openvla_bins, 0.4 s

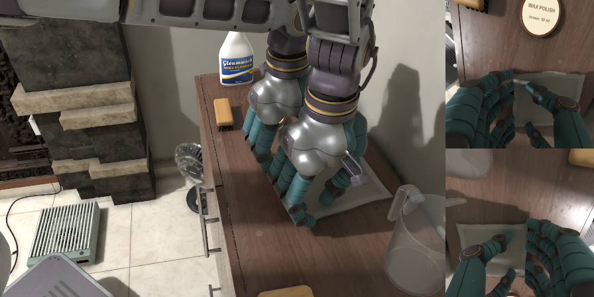R 189 106 756, 6 73 68, -95 25 -19, 30, tips 0 -30 231, 37 28 234, 0 28 234, -37 28 234. L 143 16 864, 7 73 68, 95 -26 18, 29, tips 0 30 232, 37 -27 235, 0 -27 235, -37 -27 235. Camera 631, -4 -74 -67

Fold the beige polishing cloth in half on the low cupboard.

128 128 128 128 128 128 38 128 128 128 128 128 128 128 128 128 128 128 128 127 127 128 128 128 128 37 128 128 128 128 128 128 128 128 128 128 128 128
